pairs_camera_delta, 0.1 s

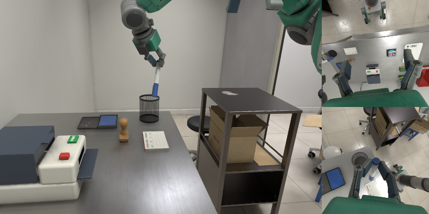R -11 -159 878, 32 54 78, 89 11 -44, 17. L 165 -178 452, -3 95 33, 22 32 -92, 116. Camera 1280, 3 -94 -33

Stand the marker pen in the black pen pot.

R: position x=-4 y=-13 z=+26 rotation rx=+4.7 ry=+3.0 rz=+0.7 grip=-17 | L: position x=+0 y=+0 z=+1 rotation rx=-0.1 ry=+0.0 rz=-0.1
